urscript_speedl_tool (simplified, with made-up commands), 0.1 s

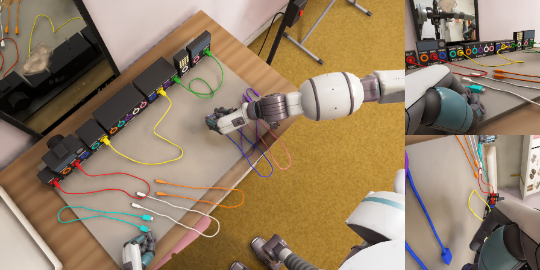R 41 1023 415, -52 64 56, -75 -3 -66, 14, tips 21 34 154, 23 82 155, 9 54 93. L -187 1101 -30, 29 82 49, 53 29 -80, 0, tips 46 -81 125, 29 -56 79, 8 -50 80. Base. Camera 1095, 0 95 31, 100 0 0

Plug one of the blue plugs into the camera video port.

right: speedl(in_tool([0.009, -0.001, -0.002, 0.00, 0.00, 0.00]), a=5)
right: rq_move(225)
right: set_thumb([0.000, 0.000, 0.000])
right: set_index([0.000, 0.000, 0.000])
right: set_middle([0.000, 0.000, 0.000])
left: speedl(in_tool([0.000, 0.000, 0.000, 0.00, 0.00, 0.00]), a=5)
left: rq_move(255)
left: set_thumb([0.000, 0.000, 0.000])
left: set_index([0.000, 0.000, 0.000])
left: set_middle([0.000, 0.000, 0.000])
set_base([0.000, 0.000, 0.00])
